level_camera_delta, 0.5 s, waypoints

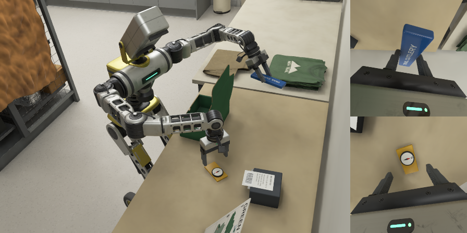R 69 1002 912, 0 100 0, -90 0 -43, 89. L 352 892 1311, 42 82 -40, 69 0 72, 44. Base. Camera 1889, -6 64 77, 100 10 0

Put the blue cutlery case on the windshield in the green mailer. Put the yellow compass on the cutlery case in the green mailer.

R502543499499492499500 L404441553500586501496 B500500500
